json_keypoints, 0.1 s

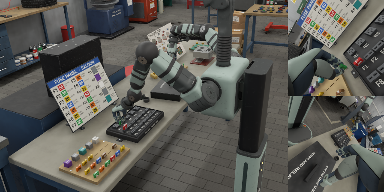R 520 -426 196, 0 0 -100, -14 99 0, 81, tips 13 -10 103, 18 89 104, 3 90 105, -11 90 102. L 502 221 102, 3 0 -100, -100 -4 -3, 2, tips 12 -30 104, 22 -43 106, 5 -46 105, -9 -35 49. Base. Camera -356 1321 920, 48 -75 -44, -86 -51 -6
{"right": {"points": [520.0, -426.7, 315.7, 526.6, -476.2, 195.5, 512.7, -376.5, 195.9], "thumb": [12.5, -10.3, 103.3], "index": [17.7, 89.0, 104.3], "middle": [3.3, 89.6, 105.3], "ring": [-10.5, 89.9, 102.2]}, "left": {"points": [497.5, 220.9, 221.9, 490.5, 221.1, 101.6, 512.8, 221.9, 102.4], "thumb": [12.0, -29.7, 104.1], "index": [21.6, -43.3, 105.6], "middle": [4.5, -45.8, 105.3], "ring": [-8.7, -35.0, 48.9]}, "base": [0.0, 0.0, 0.000]}

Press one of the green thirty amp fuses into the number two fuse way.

{"right": {"points": [519.8, -427.0, 315.6, 526.4, -476.5, 195.5, 512.5, -376.8, 195.8]}, "left": {"points": [501.7, 171.7, 219.3, 497.2, 171.5, 99.0, 517.1, 172.4, 99.9], "thumb": [14.7, -46.8, 97.7], "index": [18.3, -34.7, 102.0], "middle": [4.3, -37.6, 101.2], "ring": [-8.7, -35.5, 48.0]}}
